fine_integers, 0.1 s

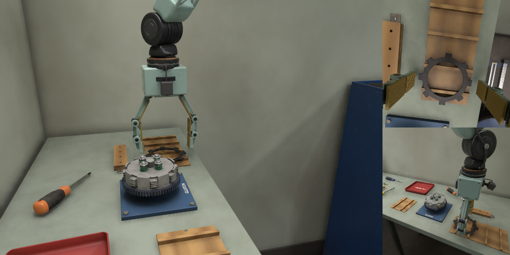R 875 -215 46, 0 0 -100, -78 -63 0, 138. Base. Camera 429 524 395, 42 -85 -32, -90 -44 0
87495,-21471,4606,28368,-13491,-27,13781,0,0,0

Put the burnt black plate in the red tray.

87703,-21387,3073,28373,-13498,33,13783,-2,-1,1
